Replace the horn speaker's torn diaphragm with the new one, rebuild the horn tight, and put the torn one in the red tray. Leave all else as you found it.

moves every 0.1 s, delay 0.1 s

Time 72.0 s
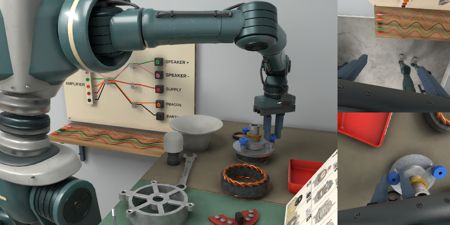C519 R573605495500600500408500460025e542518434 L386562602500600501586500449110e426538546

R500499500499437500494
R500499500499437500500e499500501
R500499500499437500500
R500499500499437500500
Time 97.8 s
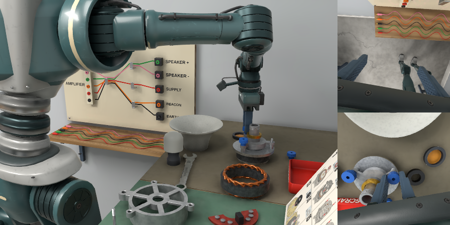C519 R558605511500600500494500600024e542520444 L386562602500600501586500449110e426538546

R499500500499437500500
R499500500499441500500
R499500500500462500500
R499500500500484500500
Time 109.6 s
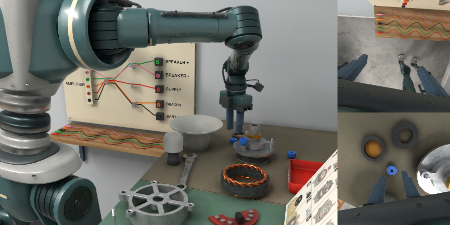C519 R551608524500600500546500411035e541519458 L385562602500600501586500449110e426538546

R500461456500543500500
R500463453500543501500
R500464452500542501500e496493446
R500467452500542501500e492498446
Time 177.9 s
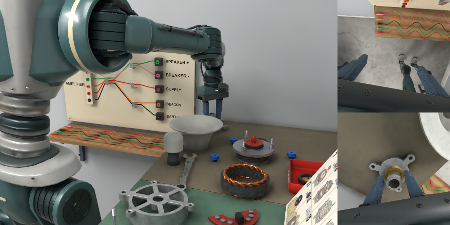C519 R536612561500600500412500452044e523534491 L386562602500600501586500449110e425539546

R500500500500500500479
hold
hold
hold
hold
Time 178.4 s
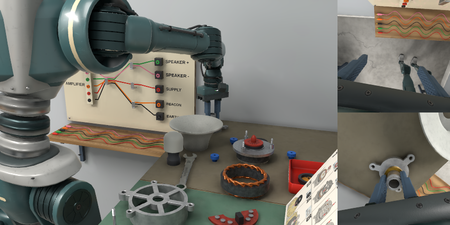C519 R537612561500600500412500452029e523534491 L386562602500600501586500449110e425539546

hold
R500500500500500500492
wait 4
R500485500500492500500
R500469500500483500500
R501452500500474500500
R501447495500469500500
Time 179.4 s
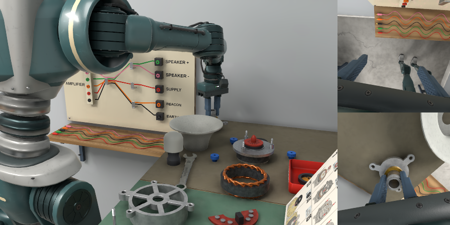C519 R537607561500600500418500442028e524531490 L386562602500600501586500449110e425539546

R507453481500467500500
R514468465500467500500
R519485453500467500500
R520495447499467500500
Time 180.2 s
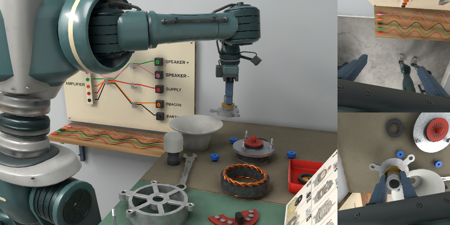C519 R548588531500600500498500400028e541519458 L386562602500600500586500449110e425539546

R521502446500467501500
R520503446500466501500
R518506453500467500500
R515509461499469499500
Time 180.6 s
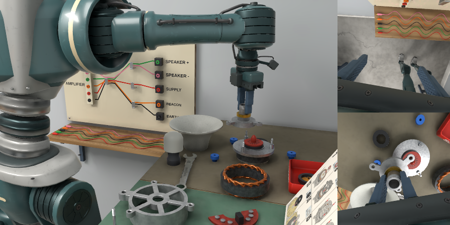C519 R556589509500600501544501410028e542519436 L386562602500600501586500449110e425539546

R509507478499480500500
R503503492
hold
hold
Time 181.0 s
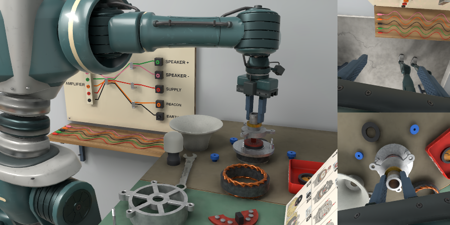C519 R561592498500600500568500427028e541520428 L386562602500600501586500449110e425539546

hold
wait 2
R499499500
hold
hold
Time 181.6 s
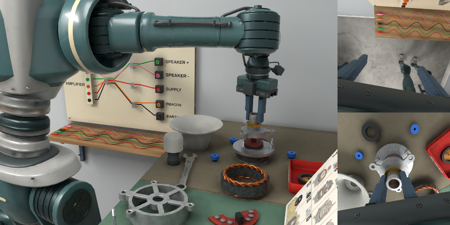C519 R560592498500600500568500427028e542520428 L386562602500600501586500449110e425539546

hold
R501509500
R501517501500499499500
R501522501
R500518501
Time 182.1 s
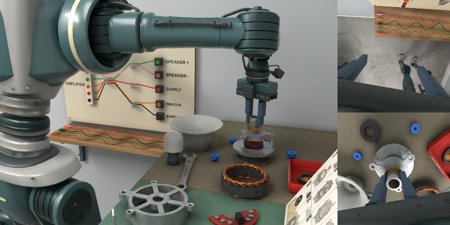C519 R560595498500600500568500427028e542521429 L386562602500600501586500449110e425539546

R499515499
R499508499
R499503499500500501500
R499503499
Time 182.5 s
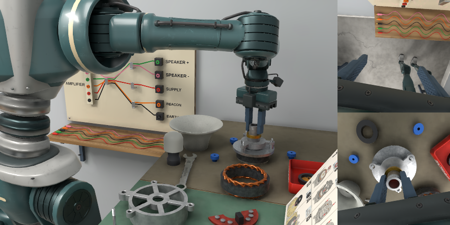C519 R561601499501600500569500427029e542523430 L386562602500600501586500449110e425539546

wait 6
R498503499
hold
R499503500
hold
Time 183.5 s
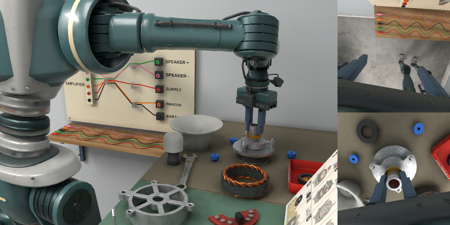C519 R561601499500600500569500427028e542523430 L385562602500600501586500449110e425539546

R500503500
R500502499
hold
R500503498
hold
R499502498
R498503497
hold
R498503498
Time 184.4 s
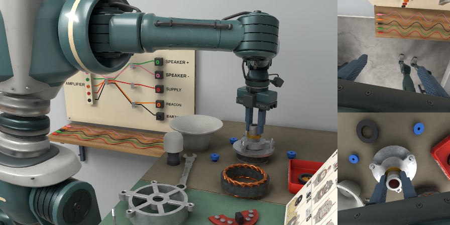C519 R561601499500600500569500427029e542523430 L386562602500600501586500449110e425539546

R497503498
R496503498
R496503499
R497503500
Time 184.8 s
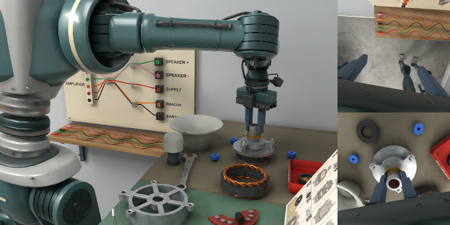C519 R561601499501600500569500427028e542523430 L386562602500600501586500449110e425539546

hold
R497503500
R497503501
R498503502
R499503502
R500503501
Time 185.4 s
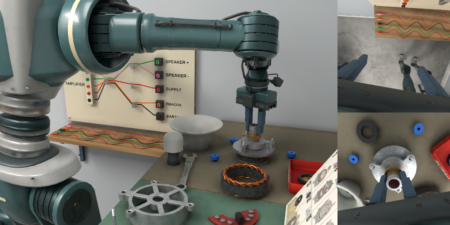C519 R561601499501600500569500427028e542523430 L385562602500600501586500449110e425539546

R500502501
R501502502
R501502501
R502502499
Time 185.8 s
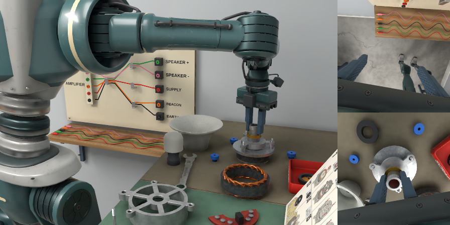C519 R561601499500600500569500427028e542523430 L385562602500600501586500449110e425539546

hold
R501503498
R501503497
R501503496
R500503495
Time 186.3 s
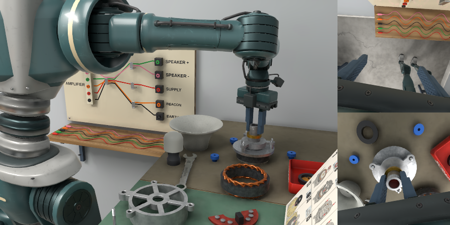C519 R561601499500600500569500427028e542523430 L385562602500600501586500449110e425539546

R499503495
R498503495
R498504495
R497504495
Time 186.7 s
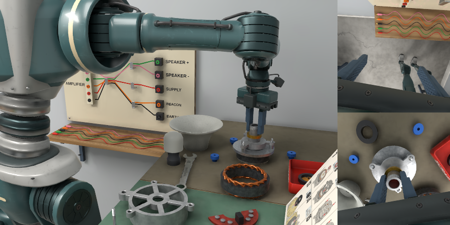C519 R561601499500600501569501427028e542523429 L385562602500600501586500449110e425539546

R496504495
R495504495
R494504495
R496504496
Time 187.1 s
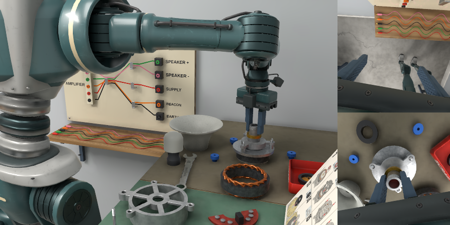C519 R561601498501600501569500427029e542523429 L386562602500600501586500449110e425539546

R498504498
R499504499
R500503499
R500503499
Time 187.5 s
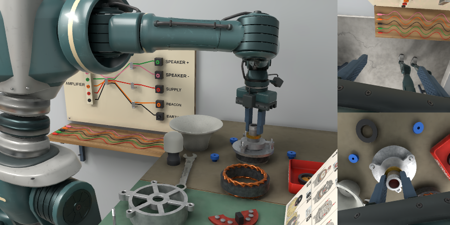C519 R561601498500600500569500427028e542523429 L385562602500600501586500449110e425539546

R499503499
hold
hold
R499503499500501500500
R500503499
hold
R500503499499500500500
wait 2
R500503500
R500503501
R500503502
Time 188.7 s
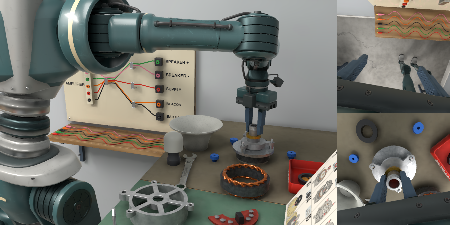C519 R561601498500600501568500427028e542523429 L385562602500600501586500449110e425539546

R500503502
R500503502
R501503503
R501503504
R502503505500500500500
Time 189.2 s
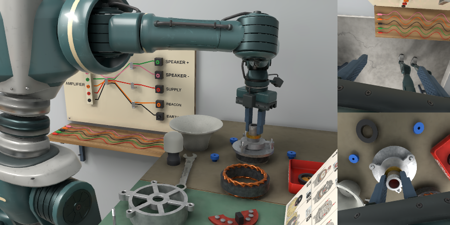C519 R561601499500600500568500427029e542523430 L385562602500600501586500449110e425539546

R502503505
R503503506
R503502505
R502502502
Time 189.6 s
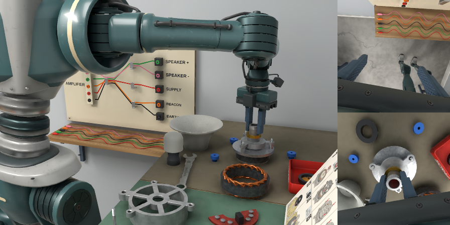C519 R561601499499600499568500427029e542523431 L385562602500600501586500449110e425539546

hold
R499502500
R498501500
R498499501
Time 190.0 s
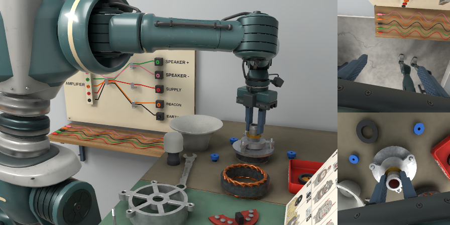C519 R561601499500600500568500427029e542523431 L385562602500600501586500449110e425539546

R500498501
R500499501
R500501501
R500503501
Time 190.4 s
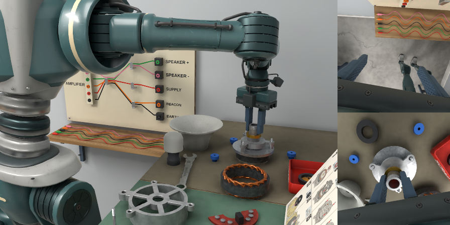C519 R561601499500600500568500427028e542523430 L386562602500600501586500449110e425539546

R500504500
hold
R500504501
R500504502
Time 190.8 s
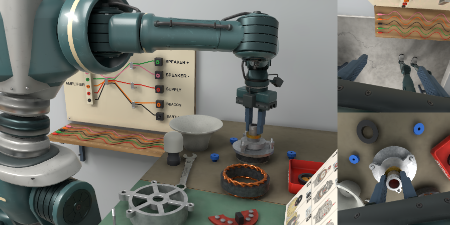C519 R561601499500600500568500427028e542523430 L385562602500600501586500449110e425539546

hold
R501503503
hold
R502503504
R503503504
hold
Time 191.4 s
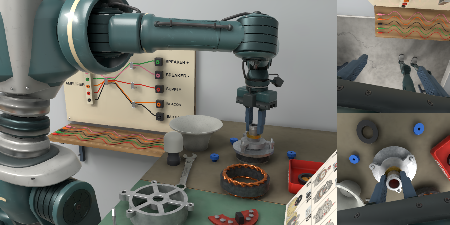C519 R561601499500600500568500427028e542523431 L385562602500600501586500449110e425539546

R504503504
R503502503
R502502501
R501503500
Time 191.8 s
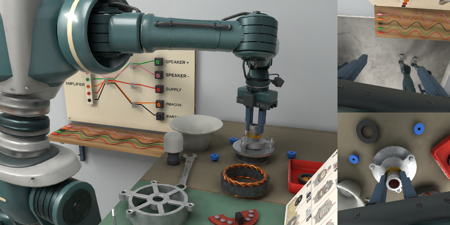C519 R561601499499600499569500427029e542523431 L385562602500600501586500449110e425539546

R500502499
R500502498
R500502498
R500503499
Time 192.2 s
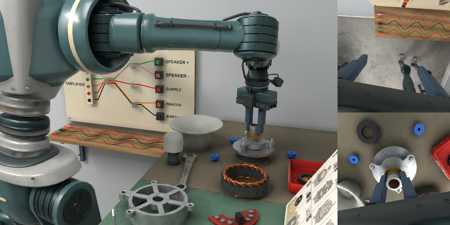C519 R561601499500600500569500427028e542523430 L385562602500600501586500449110e425539546

R500503499499501501500
R500504499
hold
R500504499
R500504499500500500500
hold
R501503499500499500500
R501503498
R502503498
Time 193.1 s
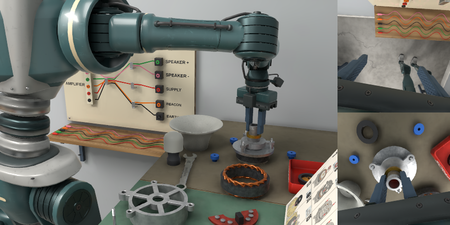C519 R561601499500600500569500427029e542523430 L385562602500600501586500449110e425539546

R503503498
R503503497
R504504496
R504503496
R505503495499500500500
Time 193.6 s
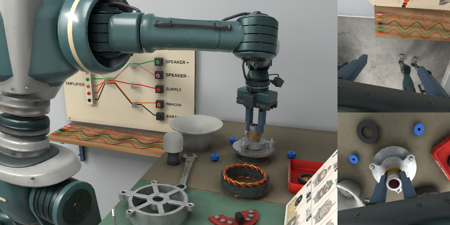C519 R561601499500600501569500427029e542523430 L385562602500600501586500449110e425539546

R505504494
R505504493
R505504492
R505504491
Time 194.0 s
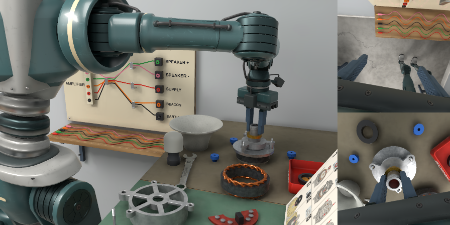C519 R561601499500600501569501428029e542523429 L385562602500600501586500449110e425539546

hold
R503504493
R502504495
R501504496
R500504498
hold
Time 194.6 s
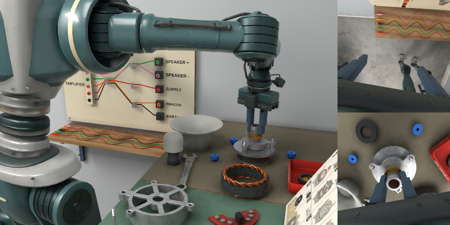C519 R562601498500600501569501428028e542523429 L385562602500600501586500449110e425539546

R500504499499500500500
R500504498
R500504497500499500500
R500503497
R500503498499500500500
R500503498499501500500
